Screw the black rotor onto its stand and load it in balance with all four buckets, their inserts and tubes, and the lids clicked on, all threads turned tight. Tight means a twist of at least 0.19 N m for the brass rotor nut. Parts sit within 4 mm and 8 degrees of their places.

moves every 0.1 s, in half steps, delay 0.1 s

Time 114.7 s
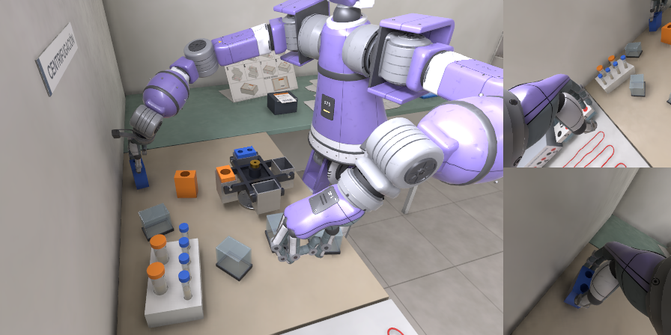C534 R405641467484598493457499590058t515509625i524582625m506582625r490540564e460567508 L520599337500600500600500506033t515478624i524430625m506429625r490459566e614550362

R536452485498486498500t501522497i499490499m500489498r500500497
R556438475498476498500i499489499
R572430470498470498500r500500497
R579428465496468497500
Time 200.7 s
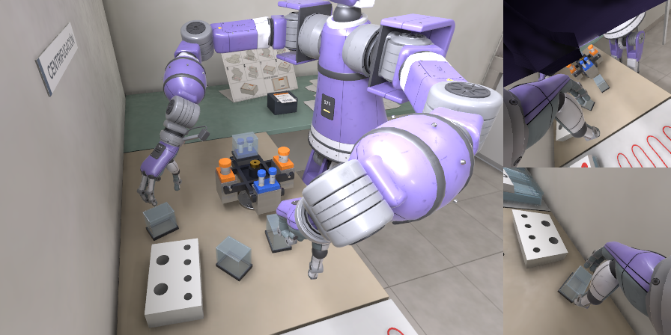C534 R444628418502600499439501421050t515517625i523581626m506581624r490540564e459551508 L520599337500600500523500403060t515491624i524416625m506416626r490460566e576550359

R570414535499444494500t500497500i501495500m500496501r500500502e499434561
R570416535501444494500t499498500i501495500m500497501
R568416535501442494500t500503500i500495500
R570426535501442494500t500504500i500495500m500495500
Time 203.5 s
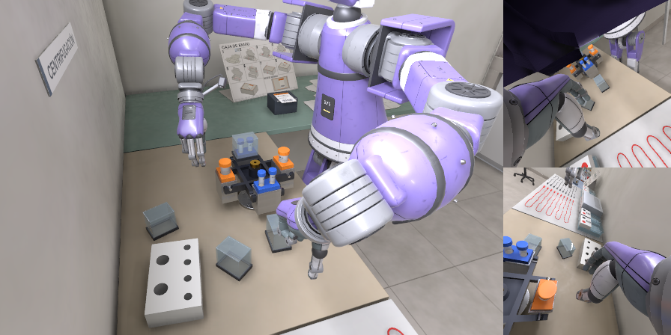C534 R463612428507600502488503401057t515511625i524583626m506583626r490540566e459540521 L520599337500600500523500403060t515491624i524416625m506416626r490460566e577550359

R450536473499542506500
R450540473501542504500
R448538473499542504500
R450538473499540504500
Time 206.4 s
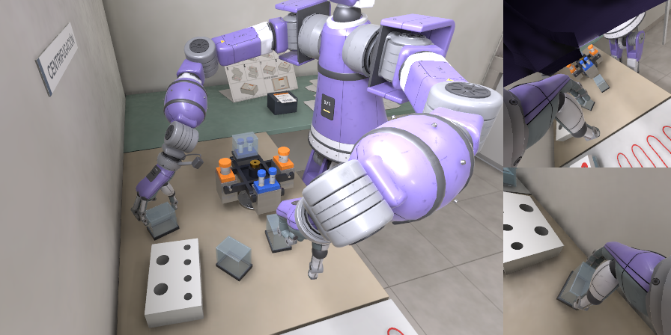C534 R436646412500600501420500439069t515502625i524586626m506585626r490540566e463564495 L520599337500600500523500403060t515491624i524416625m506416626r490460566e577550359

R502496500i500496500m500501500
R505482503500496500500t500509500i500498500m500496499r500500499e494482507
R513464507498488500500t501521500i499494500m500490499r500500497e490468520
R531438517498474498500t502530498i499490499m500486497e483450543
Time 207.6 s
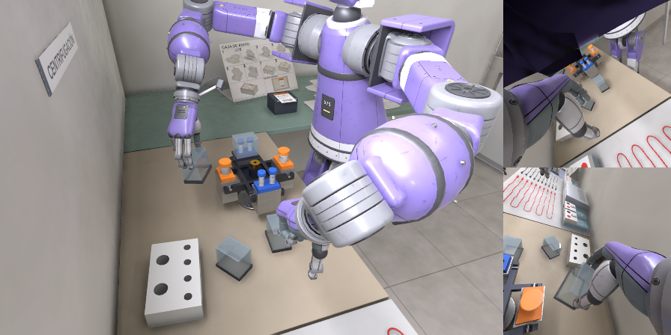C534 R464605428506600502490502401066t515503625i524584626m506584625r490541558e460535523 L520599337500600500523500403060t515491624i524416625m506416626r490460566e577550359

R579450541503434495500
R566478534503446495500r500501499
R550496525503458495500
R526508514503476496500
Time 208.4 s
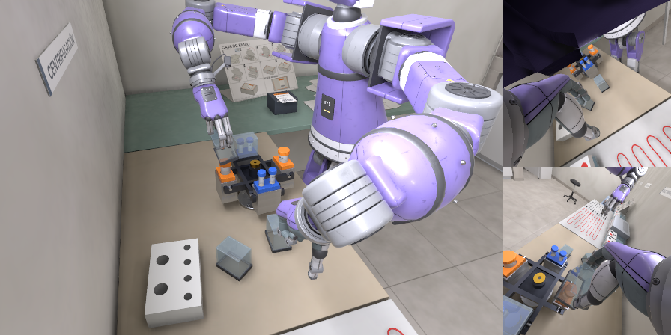C534 R480600436507600507533504406066t515503625i524584626m506584625r490542556e460538528 L520599337500600500523500403060t515491624i524416625m506416626r490460566e577550359

R504520499494498511500e502494500
R507538497490494520500
R506548499492496517500
R502552500
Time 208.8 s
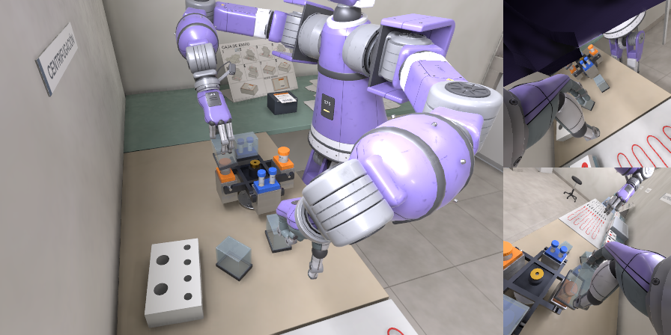C534 R480606436497600502535503406066t515503625i524584626m506584625r490542556e460538527 L520599337500600500523500403060t515491624i524416625m506416626r490460566e576550359

R500546500t500527498r499501500 L500500500
R500534500
R500522500
R502516500
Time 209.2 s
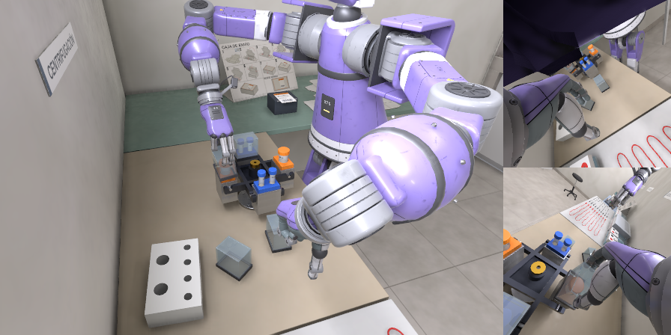C534 R480614436497600502534503406066t515503625i524584626m506584625r489543556e459542526 L520599337500600500523500403060t515491624i524416625m506416626r490460566e577550359

R504508503498498502500
R509504508495498505500
R511502515487500514500e503494525
R515502517480502518500e505502536
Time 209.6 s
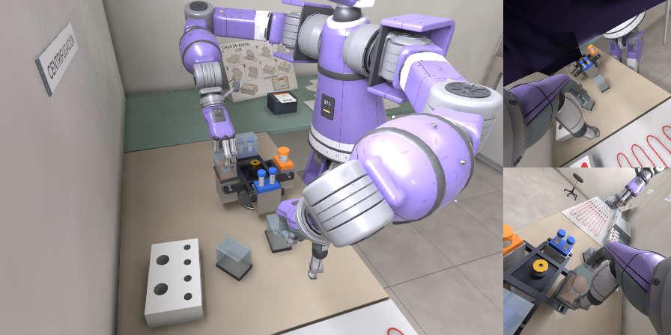C534 R481616437492600497535500406066t515503625i524584626m506584625r489543556e459542529 L520599337500600500523500403060t515491624i524416625m506416626r490460566e577550359

R512504513483500515500e504510529
R505504505490500508500
R497504495500500502500
R494504491504500499500
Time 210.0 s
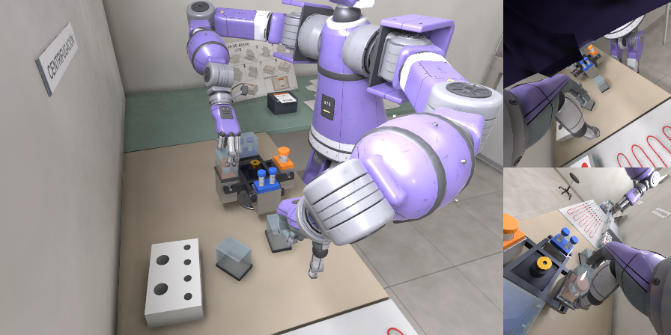C534 R482616438485598490535495406066t515503625i524584626m506584625r489543556e460544532 L520599337500600500523500403060t515491624i524416625m506416626r490460566e577550359

R492504488507500495500
R493506492510500492500
R496510497508500493500
R500514500
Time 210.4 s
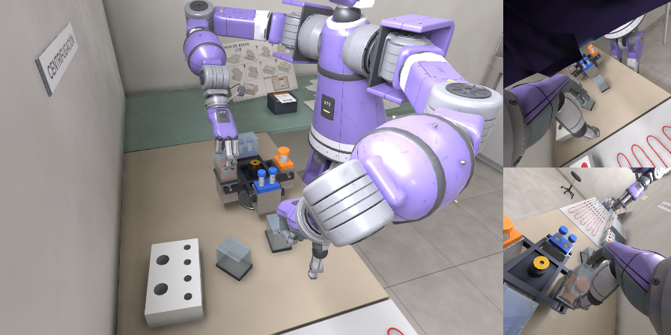C534 R481618437489599495534499406066t515503625i524584626m506584625r489543556e459542528 L520599337500600500523500403060t515491624i524416625m506416626r490460566e577550359

R504512503
hold
hold
hold
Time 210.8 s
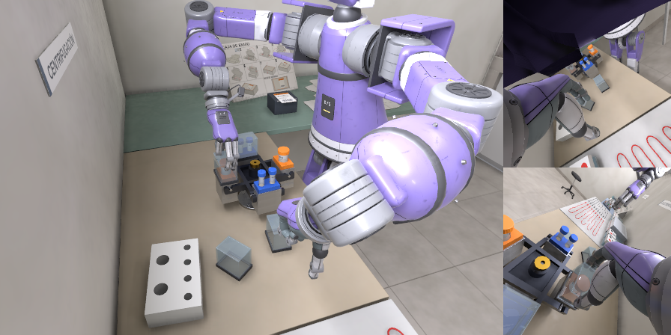C534 R482618437489599495535499406066t514503625i523584625m506584625r489543556e459543528 L520599337500600500523500403060t515491624i524416625m506416626r490460566e577550359

hold
R500524502
R500536502t504539495i499482498m500481496
R499536504502500498500t504542494i499481498m500480496
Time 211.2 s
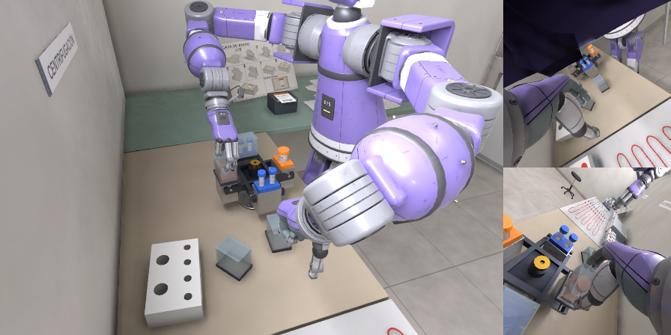C534 R482619437489599494535499406065t513503624i523583625m506583625r489543556e459544528 L520599337500600500523500403060t515491624i524416625m506416626r490460566e577550359

R499526504m500481496
R499510504m500481496
R499494504
R499484504
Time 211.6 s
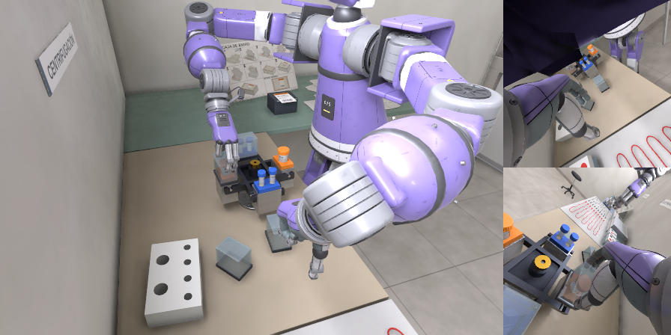C534 R482619437490599496534499406065t513503625i524583625m506583625r489543556e459544528 L520600337500600500523500403060t515491624i524416625m506416626r490460566e577550359

R500478502e503480505
R502480500
hold
hold
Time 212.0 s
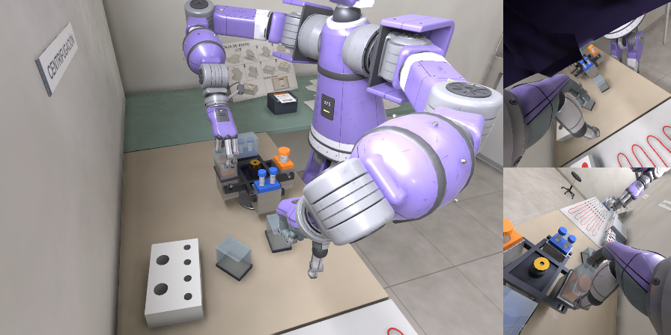C534 R482616437490599496535499406065t514503625i524583626m506583625r489543556e459541528 L520599337500600500523500403060t515491624i524416625m506416626r490460566e577550359

hold
hold
hold
R500498500
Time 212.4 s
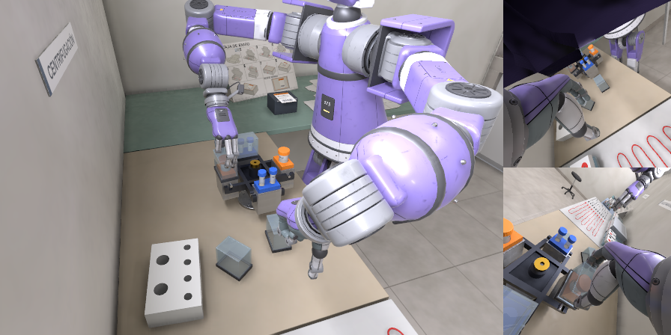C534 R482616437490599496535499406065t514503625i524583626m506583625r489543556e459541528 L520599337500600500523500403060t515491624i524416625m506416626r490460566e577550359

hold
R500506500
R500514500t502534496i499484498m499484496
Rt500513500i499494500m500494499
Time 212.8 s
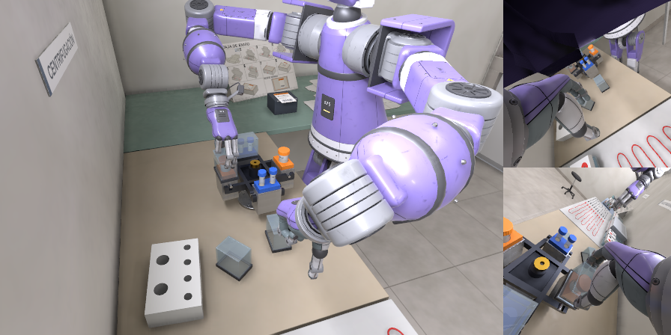C534 R481618437490599496534499406065t514503625i524583626m506583625r489543556e459542528 L520599337500600500523500403060t515491624i524416625m506416626r490460566e577550359

Rt500499500i500501500m500501500
R500496500t500499500i500501500
R500494500t500499500i500502500m500502500
R500482500t500499500i500502500m500502500
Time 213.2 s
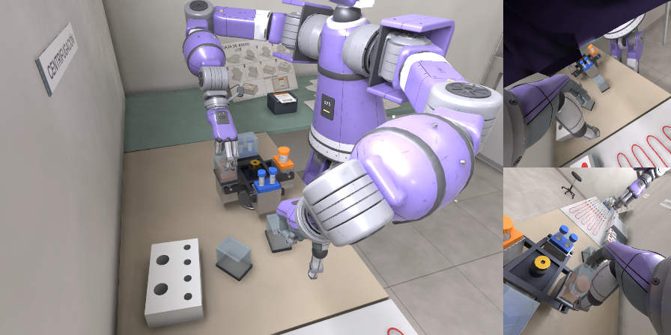C534 R481618437490599495535499406070t514500624i524585626m506585625r489543556e459542528 L520599337500600500523500403060t515491624i524416625m506416626r490460566e577550359

R503470496t500496500i500506500m500506500r500500501
R504460480500510498500t501493500i500510500m500510500r500499505
R505456458502520498500t501501500i500498500m500497500r501497510
R506470430503536496500t501510500i500497500m500495500
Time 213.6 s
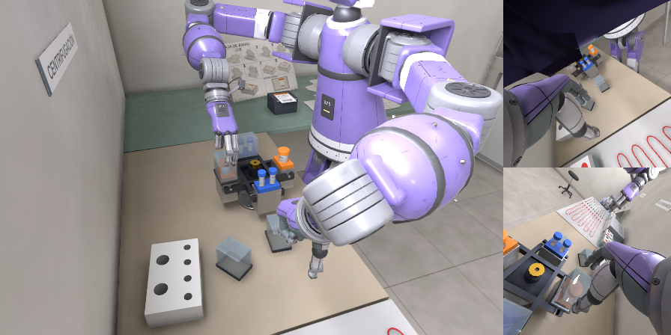C534 R482610433490599497528500404082t515495625i524592626m506592625r490541561e459538525 L520599337500600500523499403060t515491624i524416625m506416626r490460566e577550359

R507494406501546494500i500493500m500495500
R510520394499552494500t500510499m500497500e499522385
R510536394499552496500t500502500m500496500e508536381
R511550398499550496500t500514500i499492499m500490499r500500498e518550385
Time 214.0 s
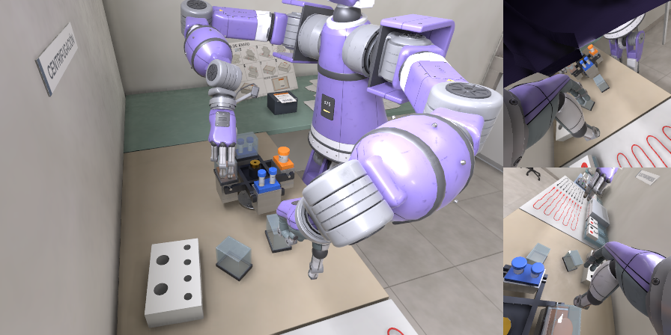C534 R484612412494600501493500400062t515508624i524586626m506585625r490540566e460542502 L520599337500600500523499403060t515491624i524416625m506416626r490460566e577550359

R510558404497548495500t500501500i500501499m500499500r499500500e526558393
R509566406497550495500i500501500m500503501r500500501e534564395
R509566408496548497500i500503500m500505501r500500501e546564399
R511564410496544497500
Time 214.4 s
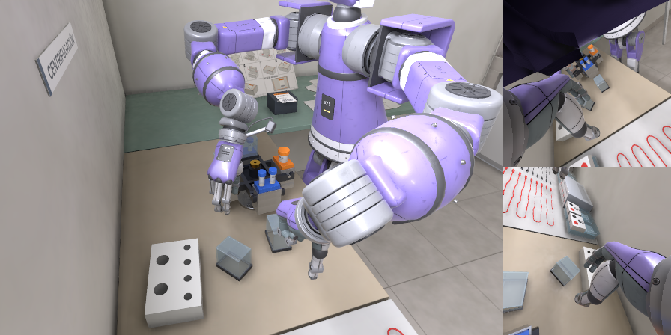C534 R487625392498600501459501409060t515510624i524585625m506584626r490540566e467554480 L520599337500600500523499403060t515491624i524416625m506416626r490460566e577550359

R508558422496540497500
R505556446498528498500
R502546470498516500500
R500532488
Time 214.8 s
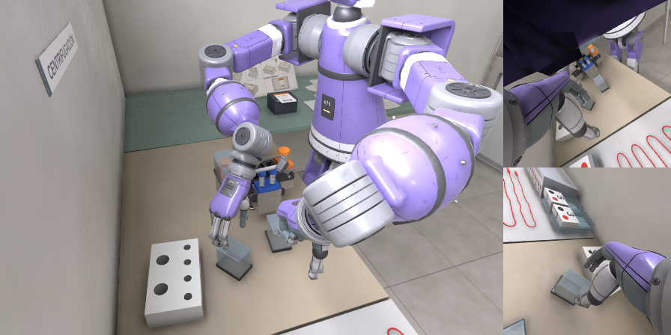C534 R488636380501600500440501420060t515509624i523584625m506584626r490540566e477564468 L520599337500600500523500403060t515491624i524416625m506416626r490460566e577550359

R500522498
hold
hold
hold
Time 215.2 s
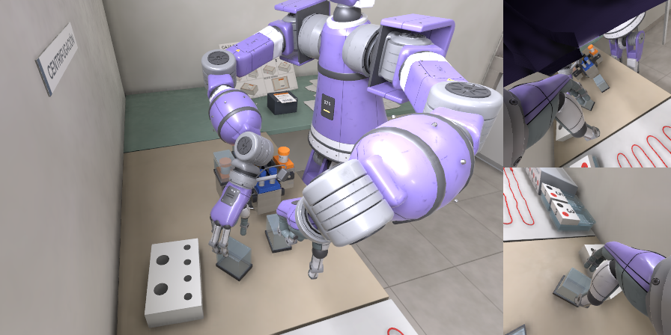C534 R488638380500600500440500420060t515509624i523584625m506584626r490540566e478566467 L520599337500600500523500403060t515491624i524416625m506416626r490460566e577550359

R498508500
R496516499
R498526500
R500530500500502502500t500504500i500497500m500497499e508532502
R500530500t500506500i500495500m500495499e509538504
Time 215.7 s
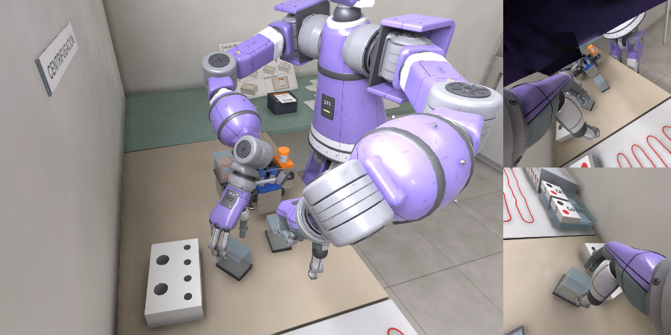C534 R488642380500600500440500420060t515509624i523584625m506584626r490540566e479570467 L520599337500600500523500403060t515491624i524416625m506416626r490460566e577550359

R500522500500500500500t500506500i500495500m500495500e507530506
R500510500t500505500i500495500m500495500e504514503
Rt500504500i500495500m500495500
Rt500504500i500495500m500495500
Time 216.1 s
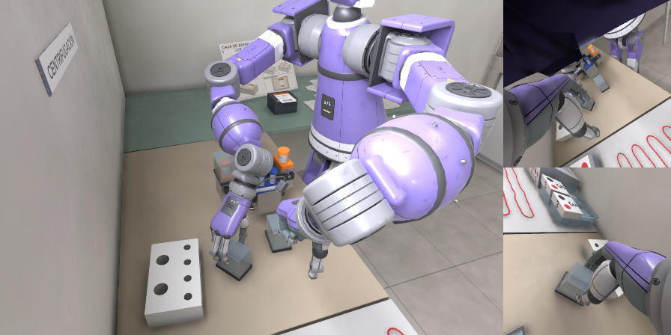C534 R488646380500600500440500420048t515515624i523578625m506578625r490540566e480574468 L520599337500600500523500403060t515491624i524416625m506416626r490460566e577550359

Rt500503500i500499500m500499500
R500498500t501514498i500495499m500495499r500500498
R501486504500498500500t502523495i499491498m500491497r500500497
R504466511500492500500t502526494i499488498m499488496r500500497
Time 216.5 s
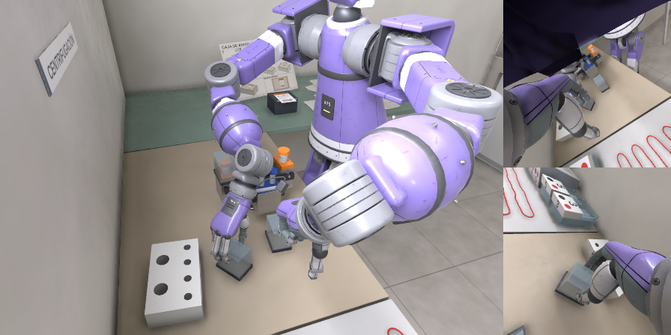C534 R488645380500600500440500420045t515517624i524577625m507577625r490540564e479574468 L520599337500600500523500403060t515491624i524416625m506416626r490460566e577550359

R513438527502480498500t502526494i499486498m499486496r500500497
R524418544503470496500r500500497
R531406558503462496500r500500497e448434554
R534404564503456496500r500500497e451426559
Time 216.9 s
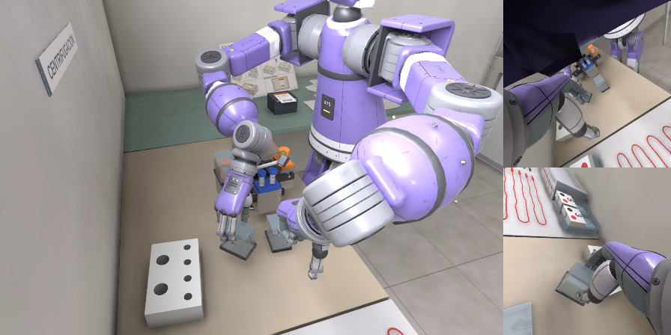C534 R492629388501600501457501410044t515517624i524576625m506576625r490540561e470564477 L520599337500600500523500403060t515491624i524416625m506416626r490460566e577550359

R535404567505454497500
R537402567505454497500t501526494r500501497
R539402569507452497500
R539406569507452497500
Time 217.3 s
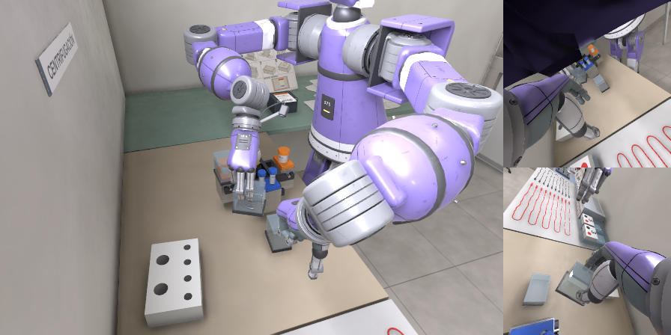C534 R500609402501600504489504401044t515517624i524576625m506576625r490541557e463549489 L520599337500600500523500403060t515491624i524416625m506416626r490460566e577550359

R540422574507448497500r500501499
R541444576507446497500e489460553
R537474567507452497500
R530498551505464497500r500501499
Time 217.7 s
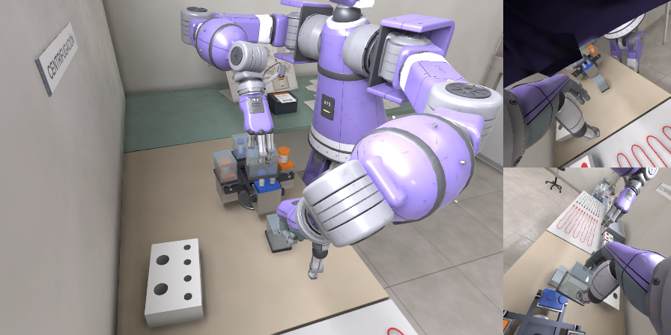C534 R507597418500600508524508403044t515517624i524576625m506576625r490542556e460541500 L520599337500600500523500403060t515491624i524416625m506416626r490460566e577550359

R516512530504480499500
R506514511502492498500
hold
hold
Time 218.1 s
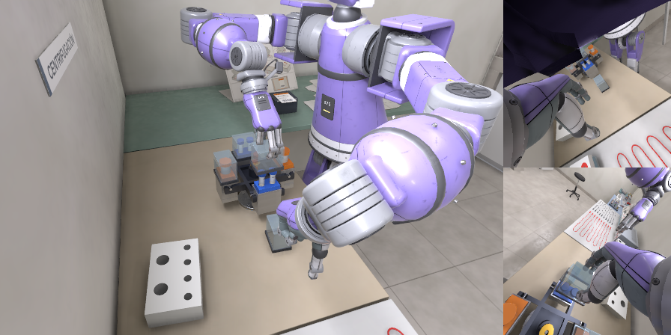C534 R510600422500600509533509406044t515517624i524576625m506576625r490543556e460543502 L520599337500600500523500403060t515491624i524416625m506416626r490460566e577550359

hold
R502520502500498498500
R503542505501496496500
R501554504
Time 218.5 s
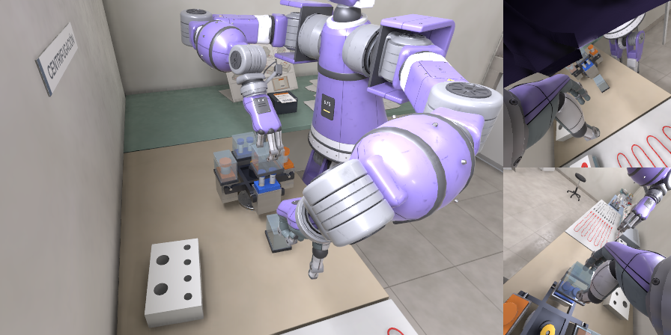C534 R510604422501600510535509407044t515517624i524576625m506576625r490543555e460546502 L520599337500600500523500403060t515491624i524416625m506416626r490460566e577550359

R500554500
R500544498500498500500
R500534500
R500522500
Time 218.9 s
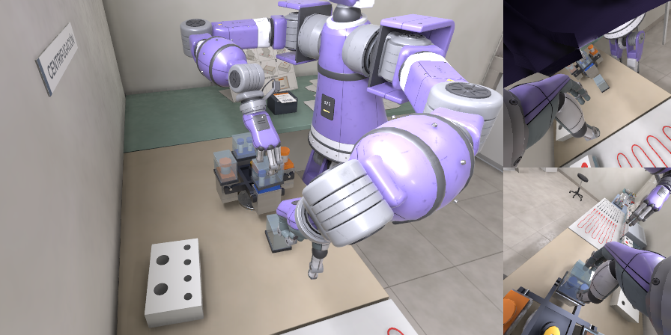C534 R510614422502599510536509407044t515517624i524576625m506576625r490543555e460552501 L520599337500600500523500403060t515491624i524416625m506416626r490460566e577550359

R500514502e500500498
R501508506498500500500
R502502511494502501500
R502502519481502502500
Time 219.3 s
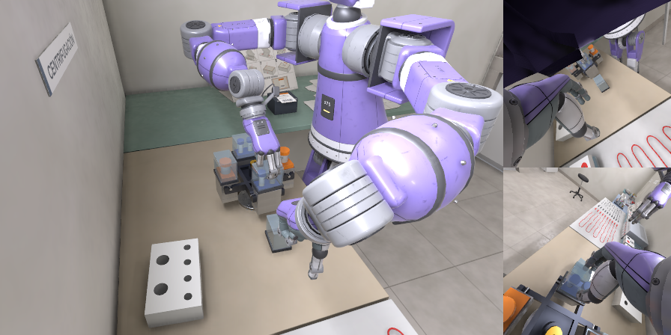C534 R510616423501600508535507407044t515517624i524576625m506576625r490543555e459553503 L520599337500600500523500403060t515491624i524416625m506416626r490460566e577550359

R502504521473500504500
R501504516477500503500
R503504507
R499504496
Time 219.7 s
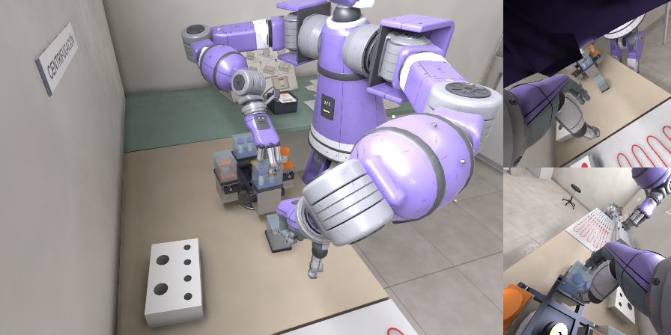C534 R510616426499600493535494407044t515517624i524576625m506576625r490543555e459558512 L520599337500600500523500403060t515491624i524416625m506416626r490460566e577550359

R496504489502498498500
R497504487509498498500t503526494m500488497
R498506489515500497500
R501512496
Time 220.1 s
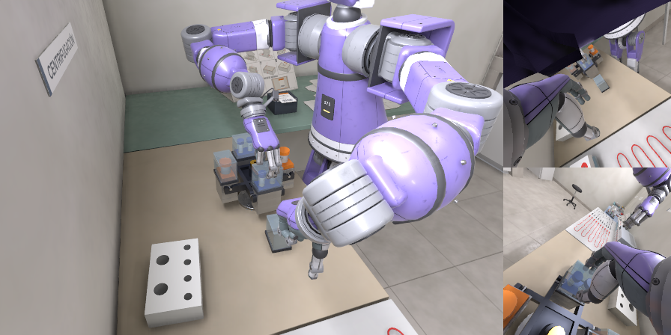C534 R510617424501600499536499407044t515517624i524576625m506576625r490543555e459556508 L520599337500600500523499403060t515491624i524416625m506416626r490460566e577550359

R502516502504500499500
hold
hold
R500508502
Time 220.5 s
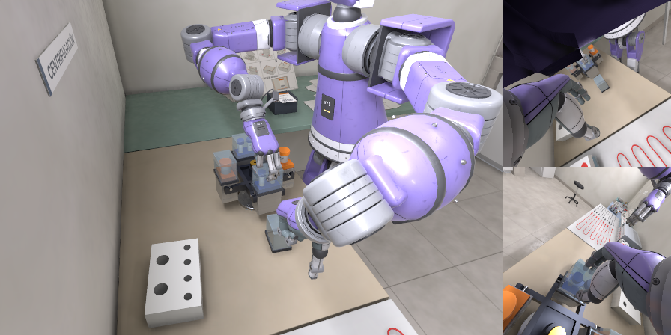C534 R510618424501600500536500407044t515517624i524576625m506576625r490543555e459557507 L520599337500600500523500403060t515491624i524416625m506416626r490460566e577550359

hold
hold
R500508502
R500512502t503533490i498483496m500484495
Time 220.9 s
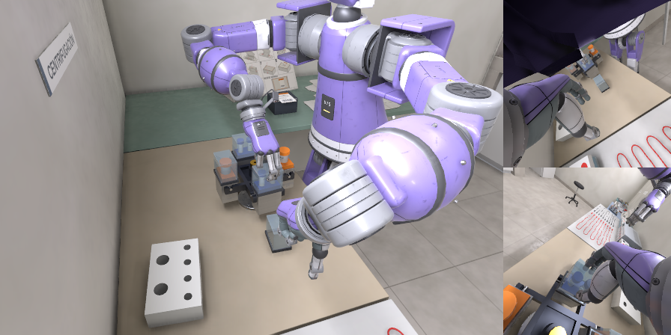C534 R510619424501600500536500407044t515517624i524576625m506576625r490543555e459557507 L520599337500600500523500403060t515491624i524416625m506416626r490460566e577550359

R500526502t504539487i498480495m499481494
R500536502
hold
R499526504t504539487
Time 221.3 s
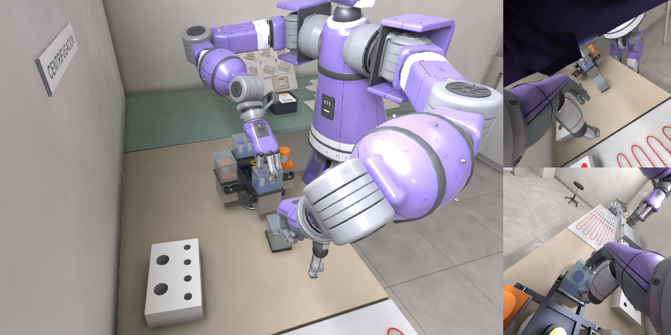C534 R510619423501600500536499407043t515517624i523575625m506575624r490543555e459558507 L520599338500600500523499403060t515491624i524416625m506416626r490460566e577550359

R499512504
R499496504
R499486504
R500482502
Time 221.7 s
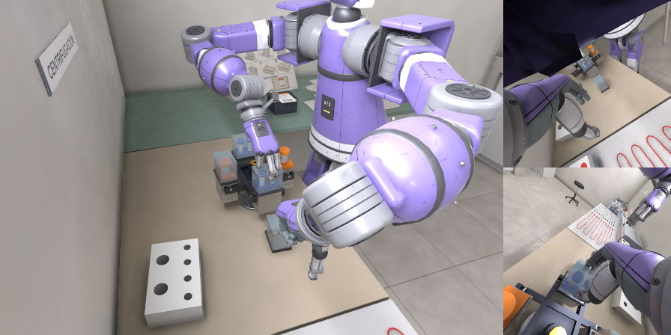C534 R510618424502600501536500407043t515517624i523575625m506575625r490543555e459557507 L520600337500600500523500403060t515491624i524416625m506416626r490460566e577550359

R500484502
hold
hold
hold
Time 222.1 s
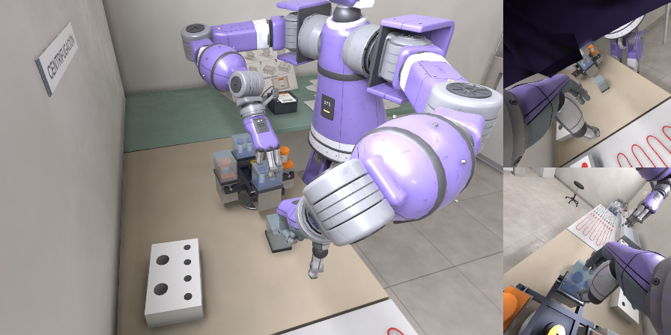C534 R510616424501600501536500407043t515517624i523575625m506575625r490543555e459556507 L520599337500600500523500403060t515491624i524416625m506416626r490460566e577550359

hold
hold
hold
hold
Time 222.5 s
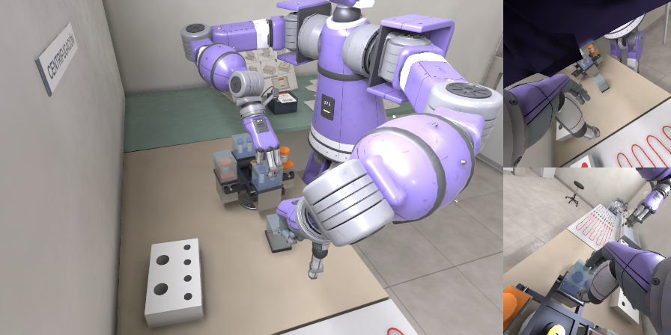C534 R510616424501600501536500407043t515517624i523575625m506575625r490543555e459556507 L520599337500600500523500403060t515491624i524416625m506416626r490460566e577550359

hold
hold
R500508500
R500514500t502531492i499485497m500486496e501502496
